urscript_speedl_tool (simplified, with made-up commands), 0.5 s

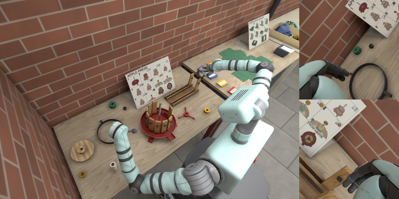R 442 908 1024, 0 100 0, -59 0 81, 25, tips 13 21 105, 18 58 106, 3 58 105. L -150 849 468, 0 100 0, 43 0 -90, 81, tips 13 10 103, 18 -89 104, 3 -90 105. Base. Camera 1092, 2 76 65, 100 -3 0

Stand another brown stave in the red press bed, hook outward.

right: speedl(in_tool([0.001, 0.000, 0.043, 0.00, 0.00, 0.00]), a=5)
right: rq_move(185)
right: set_thumb([0.000, 0.004, 0.000])
right: set_index([0.000, -0.006, 0.000])
right: set_middle([0.000, -0.002, 0.000])
left: speedl(in_tool([0.000, 0.000, 0.000, 0.00, 0.00, 0.00]), a=5)
left: rq_move(0)
left: set_thumb([0.000, 0.000, 0.000])
left: set_index([0.000, 0.000, 0.000])
left: set_middle([0.000, 0.000, 0.000])
set_base([0.000, 0.000, 0.000])
